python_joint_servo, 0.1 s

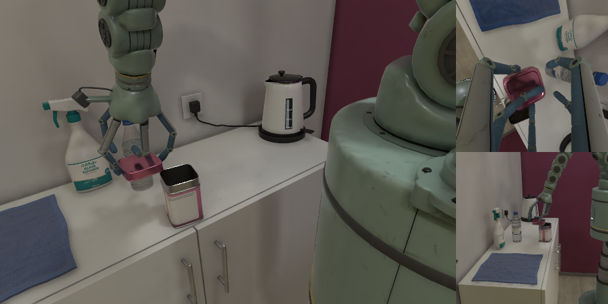R joints -18 13 -13 28 40 3 76, 521 177 169, 36 0 -93, 23 -97 10, 93, tips 0 -50 191, 56 -18 191, 34 47 192, -29 40 192, 18 6 171. Torso joints 313. Camera -50 360 470, 71 -54 -46, -62 -78 -5
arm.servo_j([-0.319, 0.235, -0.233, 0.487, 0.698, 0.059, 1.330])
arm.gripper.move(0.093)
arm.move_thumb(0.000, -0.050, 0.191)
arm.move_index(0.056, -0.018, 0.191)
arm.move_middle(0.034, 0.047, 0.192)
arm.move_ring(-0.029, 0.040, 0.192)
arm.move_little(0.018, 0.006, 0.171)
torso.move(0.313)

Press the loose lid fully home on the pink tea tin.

arm.servo_j([-0.322, 0.221, -0.206, 0.524, 0.718, 0.035, 1.343])
arm.gripper.move(0.078)
arm.move_thumb(0.000, -0.037, 0.190)
arm.move_middle(0.034, 0.048, 0.192)
arm.move_ring(-0.018, 0.025, 0.189)
